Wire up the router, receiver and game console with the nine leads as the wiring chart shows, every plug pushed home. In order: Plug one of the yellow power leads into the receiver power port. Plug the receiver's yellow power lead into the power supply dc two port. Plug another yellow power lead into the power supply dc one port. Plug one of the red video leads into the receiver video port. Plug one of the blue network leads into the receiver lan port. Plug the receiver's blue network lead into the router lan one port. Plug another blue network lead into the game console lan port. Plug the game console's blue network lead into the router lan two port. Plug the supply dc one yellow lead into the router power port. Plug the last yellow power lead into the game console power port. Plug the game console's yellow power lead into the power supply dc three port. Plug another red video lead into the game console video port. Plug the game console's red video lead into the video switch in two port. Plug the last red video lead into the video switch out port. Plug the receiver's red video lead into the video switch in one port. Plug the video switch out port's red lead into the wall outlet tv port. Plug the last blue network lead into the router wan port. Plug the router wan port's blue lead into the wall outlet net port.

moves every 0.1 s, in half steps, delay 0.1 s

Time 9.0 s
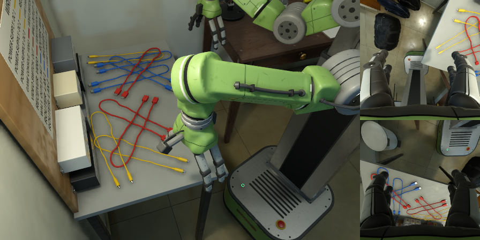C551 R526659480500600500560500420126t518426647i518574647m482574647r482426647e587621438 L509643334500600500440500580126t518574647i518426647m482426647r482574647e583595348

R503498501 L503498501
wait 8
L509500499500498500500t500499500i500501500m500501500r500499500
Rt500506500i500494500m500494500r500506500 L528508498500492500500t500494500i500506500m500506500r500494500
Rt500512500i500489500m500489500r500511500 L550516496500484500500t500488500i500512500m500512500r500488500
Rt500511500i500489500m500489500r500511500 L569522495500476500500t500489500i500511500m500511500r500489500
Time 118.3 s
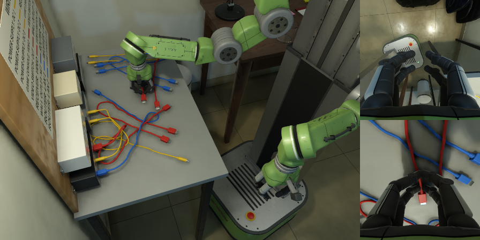C551 R463706456498598521600501505000t518499646i518507648m482511648r482494648e541650450 L569698341500600500402500480020t518518647i518482647m482482647r482518647e633647382

Rt500481500i500515499m500510499r500485499
Rt500480501m500513500r500483500
Rt500486502m500512501r500485501
Rt500496501m500505501r500495501
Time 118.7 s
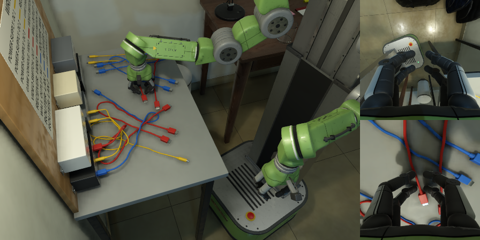C551 R463706456499598521600500505020t518481646i518517646m482518646r482482646e541650450 L569698341500600500402500480020t518518647i518482647m482482647r482518647e633647382

Rt500501500m500501500
Rt500502500m500499500r500502500
hold
Rt500501500
R500498500
R500494500
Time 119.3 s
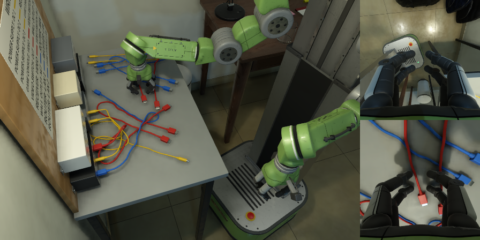C551 R463706456499598521600500505028t518478646i518522646m482522646r482478647e541650450 L569698341500600500402500480020t518518647i518482647m482482647r482518647e633647382

R502490499
R502482496493498500500
R502472489482492498500
R503474483474490498500
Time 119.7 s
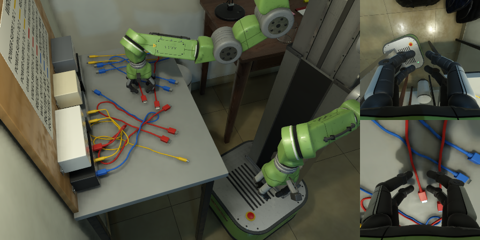C551 R463702455499599514600500508028t518478646i518522646m482522646r482478647e541649450 L569698341500600500402500480020t518518647i518482647m482482647r482518647e633647382

R502482482474490498500
R503490486479492497500
hold
hold
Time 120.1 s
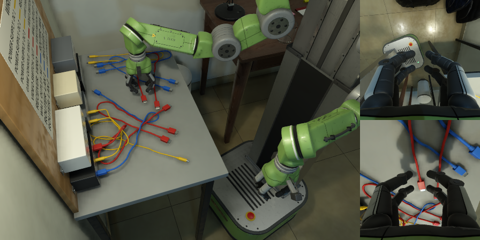C551 R464700452500600500599500513028t518478646i518522646m482522646r482478647e540647451 L569698341500600500402500480020t518518647i518482647m482482647r482518647e633647382

hold
hold
R494488499500512500500t500499500i500501500m500501500r500499500
R486476500500526500500
R471470500500548500500
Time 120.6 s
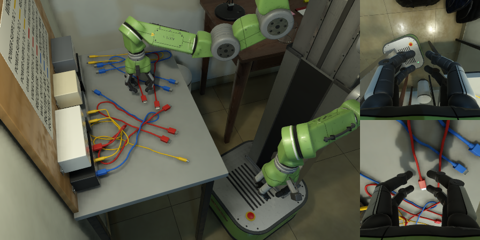C551 R462698451500600500600500504029t518478646i518522646m482522646r482477647e538647451 L569698341499600500402500480020t518518647i518482647m482482647r482518647e633647382

R460472500500570500500
R451482499500584500500
R446490498500592500500
R446494498500594500500
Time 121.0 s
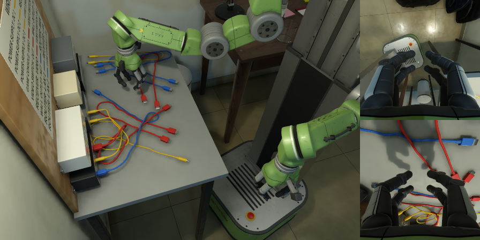C551 R453694451500600500589500455029t518477646i518523646m482523646r482477647e530646451 L569698341499600500402500480020t518518647i518482647m482482647r482518647e633647382

R447494499501594502500
R447494499501594502500
R446496498499594503500
R446498498499594503500
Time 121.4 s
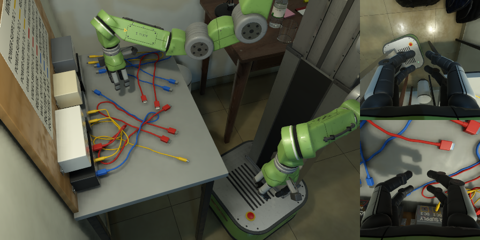C551 R439693451500600500529500404029t518477646i518523646m482523646r482477647e515646451 L568698341499600500402500480020t518518647i518482647m482482647r482518647e633647382

R447498499500592500500
R447506499500584500500
R450516500499570503500
R463520498499546503500
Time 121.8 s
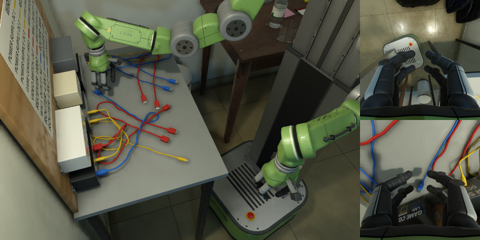C551 R429695451501600500474500403029t518477646i518523646m482523646r482477647e505644451 L568698341500600500402500480020t518518647i518482647m482482647r482518647e633647382

R476518499499524503500
R490510499
R500502500501502502500
R503498501501500502500
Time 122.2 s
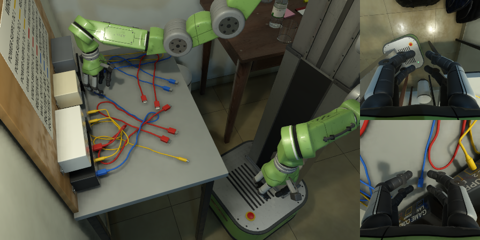C551 R424698451500600500458500409029t518477646i518523646m482523646r482477647e500642451 L568698341500600500402500480020t518518647i518482647m482482647r482518647e633647382

R503498501
R503500501t500502500i500498500m500497500r500503500
R503506498500502500500t500505499i500493498m500493498r500508498
R502514496t500519492i500473488m500472488r500528488
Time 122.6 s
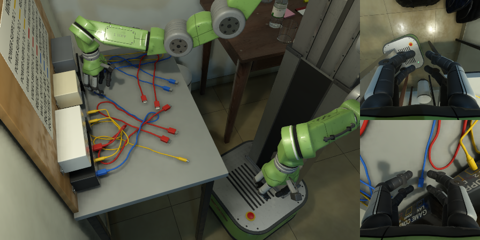C551 R424698451500600500458500409027t518478646i518522646m482521646r482478647e500642451 L568698341500600500402500480020t518518647i518482647m482482647r482518647e633647382

R501524494500504500500t500501500i500499500m500499500r500502500
R503530493t500512496i500484494m500483493r500517493
R502530496t500491504i500513506m500512505r500488505
R502526499499502503500t500493503r500489504
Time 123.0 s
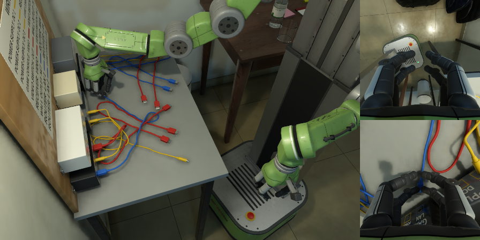C551 R424704450501600500456500410000t518490643i518506641m482507642r482494642e501644450 L568698341500600500402500480020t518518647i518482647m482482647r482518647e633647382

R502518499
R507520500m500509503r500487505
R507520500m500503501r500485506
R507520500499500496500r500483507
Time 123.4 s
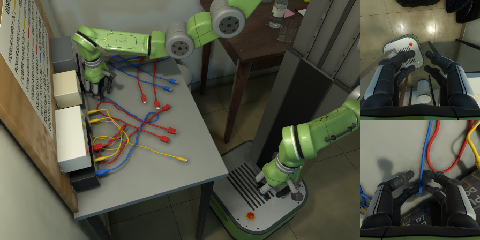C551 R423706449498600500455499411022t518481647i518519647m482519647r482491642e501644450 L569698341499600500402499480020t518518647i518482647m482482647r482518647e633647382

Rr500481508
Rr500479508
R507518500t500497500i500503500m500502500r500475508
R508512502r500472508
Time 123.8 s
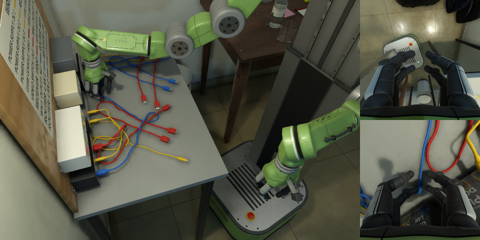C551 R423705449498600501455500411024t518480647i518520647m482520647r482489642e501644450 L569698341499600500402499480020t518518647i518482647m482482647r482518647e633647382

R508502504m500502500r500470508
R507488503r500473507
R500460500r500504499
R504462499r500515497
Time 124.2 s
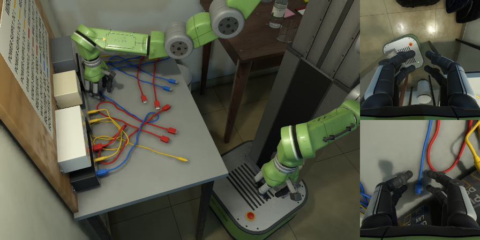C551 R423704449500600500455500411028t518478647i518522647m482522647r482460650e501644450 L568698341500600500402500480020t518518647i518482647m482482647r482518647e633647382

R504472499r500516497
Rr500509498
hold
hold
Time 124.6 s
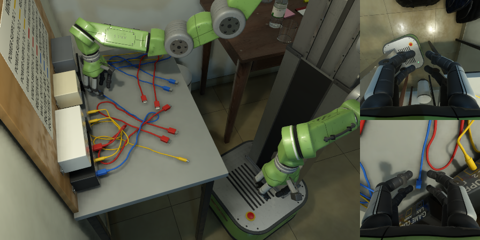C551 R424699449500600500455500411028t518478647i518522647m482522647r482477647e501643450 L569698341499600500402500480020t518518647i518482647m482482647r482518647e633647382

hold
R504504502
R505510504500502500500
R507520503500504500500
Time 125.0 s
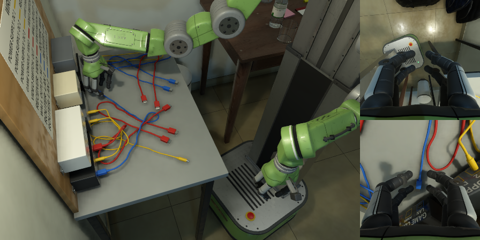C551 R424701450500600500455500411028t518478647i518522647m482522647r482477647e501643451 L568698341500600500402500480020t518518647i518482647m482482647r482518647e633647382

R504526502
R504528502
R503524501
R503514501
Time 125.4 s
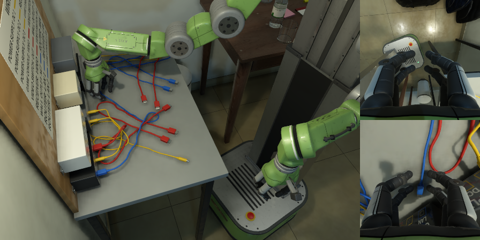C551 R424706450500600500454500411028t518478647i518522647m482522647r482477647e501645451 L568698341500600500402500480020t518518647i518482647m482482647r482518647e633647382

R502508499
hold
Rr500501500
hold
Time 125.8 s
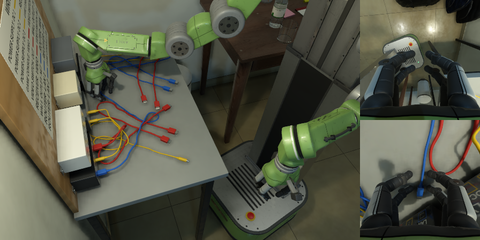C551 R424707450500600500454500411028t518478647i518522646m482521647r482477647e501645451 L569698341500600500402500480020t518518647i518482647m482482647r482518647e633647382

R503504501
Rt500503500i500498500m500498500r500503500
Rt500505500i500495500m500495500r500505500
Rt500505500
Rt500506500i500495500m500495500r500505500
Rt500506500i500495500m500495500r500505500
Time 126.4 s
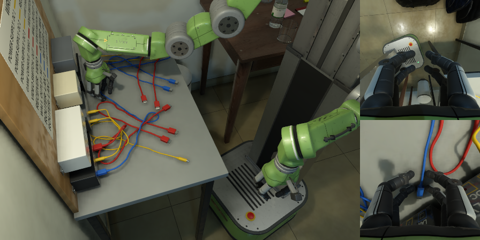C551 R424707450500600500454500411020t518482647i518518646m482518647r482481647e501645451 L569698341500600500402500480020t518518647i518482647m482482647r482518647e633647382

Rt500506500i500495500m500495500r500505500
Rt500506500i500495500m500495500r500505500
Rt500506500i500495500m500495500r500502500
Rt500506500i500495500m500500499r500501500
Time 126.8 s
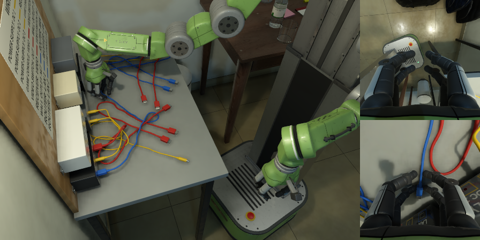C551 R424707450500600500454500411006t518490647i518512647m482513647r482484647e501645451 L569698341499600500402500480020t518518647i518482647m482482647r482518647e633647382

Rt500506500i500495500m500501500
Rt500506500i500494500
Rt500507499
Rt500507499i500492499
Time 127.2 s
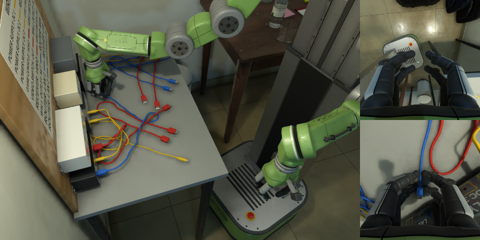C551 R424707450500600500454500411002t518493648i518510648m482515647r482485647e501645451 L569698341499600500402500480020t518518647i518482647m482482647r482518647e633647382

Rt500512494i500484493m500486495r500514495
Rt500529482i500461474m500463478r500537478
Rt500542466i500447450m500448456r500551457
R504506499t500545461i500444441m500446448r500554449
